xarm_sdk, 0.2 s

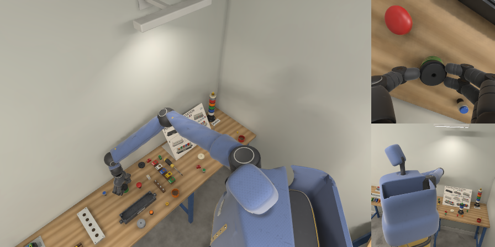R 821 -315 837, 1 0 -100, 23 97 1, 46, tips 0 -36 160, 15 32 160, -15 32 160. Base. Camera 220 346 2386, 14 -65 -75, -98 -19 -1
arm.set_servo_cartesian([821.5, -315.2, 837.3, 179.7, 0.2, 166.9])
arm.set_gripper_position(255)
arm.move_thumb(0.0, -36.3, 160.3)
arm.move_index(15.2, 31.6, 159.7)
arm.move_middle(-15.2, 32.2, 160.1)
base.move(0.0, 0.0, 0.0)

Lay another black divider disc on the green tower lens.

arm.set_servo_cartesian([821.4, -315.2, 836.9, 179.6, 0.4, 166.9])
arm.set_gripper_position(245)
arm.move_thumb(0.0, -36.3, 160.8)
base.move(0.0, -0.1, 0.0)
